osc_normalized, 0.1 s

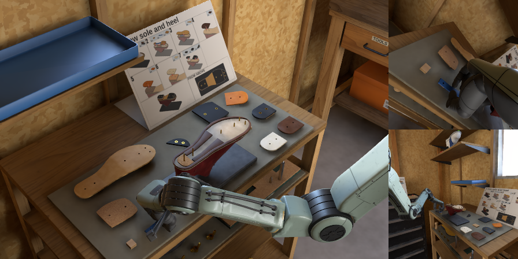R 612 291 819, -5 -22 -97, 98 -20 0, 2, tips 22 39 128, 25 69 130, 8 52 85, -13 48 76. Camera 98 874 1808, 43 -62 -66, -82 -58 1

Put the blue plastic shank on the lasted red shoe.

[0.000, 0.000, 0.000, 0.000, 0.000, 0.000, 0.99, 0.000, 0.000, 0.000, 0.000, 0.000, 0.000, 0.000, 0.000, -0.007, 0.000, 0.000, 0.000]
